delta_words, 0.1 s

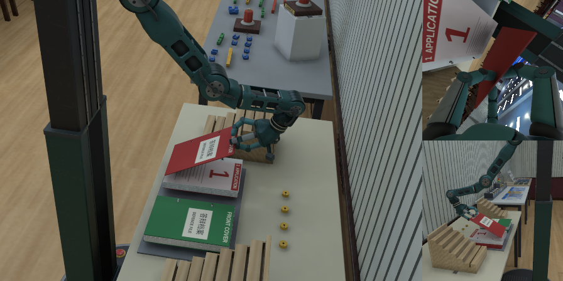R 124 969 1396, -88 45 13, -45 -89 6, 19, tips 0 -2 145, 22 13 137, -23 13 137. Base. Camera 1900, 3 57 82, 100 -6 0

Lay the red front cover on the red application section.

R down 16 near 1 tipright 1 open 5t500518485i496499498m503498498 B500500500
